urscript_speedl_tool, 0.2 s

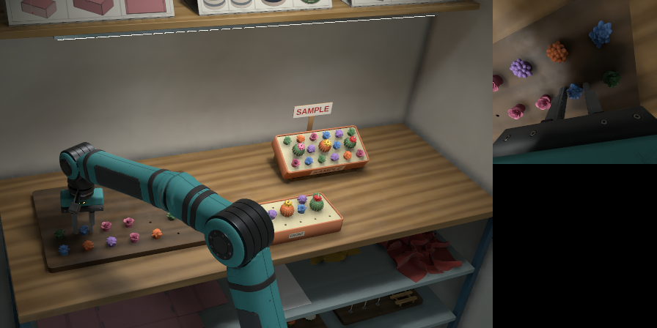R -345 1153 1400, 0 100 0, -97 0 -23, 32. Base. Camera 1190, 5 54 84, 100 -10 0

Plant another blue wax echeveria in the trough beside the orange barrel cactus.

speedl(in_tool([0.001, -0.001, -0.111, 0.00, 0.00, 0.00]), a=5)
rq_move(188)
set_base([0.000, 0.000, 0.00])
